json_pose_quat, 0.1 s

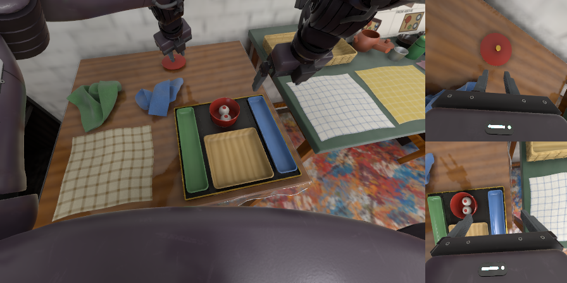R 477 -172 861, 33 7 -94, 20 -98 -1, 110. L 715 132 784, 42 9 -90, 57 -80 18, 35. Base. Head 0 60. Camera 122 -1 1169, 50 0 -87, 0 -100 0
{"right": {"position": [0.477, -0.172, 0.861], "rotation": [0.021, -0.980, -0.101, -0.169], "gripper": 0.110}, "left": {"position": [0.715, 0.132, 0.784], "rotation": [0.024, 0.923, 0.315, 0.218], "gripper": 0.035}, "base": [0.000, 0.000, 0.000], "head": [0.000, 1.046]}

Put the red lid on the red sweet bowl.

{"right": {"position": [0.476, -0.172, 0.861]}, "left": {"position": [0.731, 0.144, 0.779], "rotation": [0.009, 0.944, 0.237, 0.230]}}
